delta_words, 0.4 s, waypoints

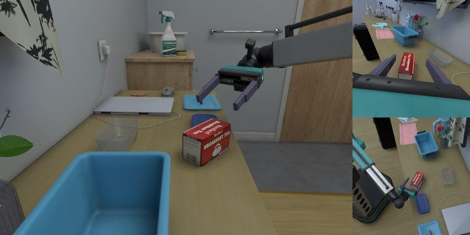R 115 175 595, -61 35 -71, -76 0 65, 106. Camera 312, 0 35 94, 100 0 0

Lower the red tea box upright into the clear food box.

R right 9 down 25 away 3 tipnear 5 tipleft 4
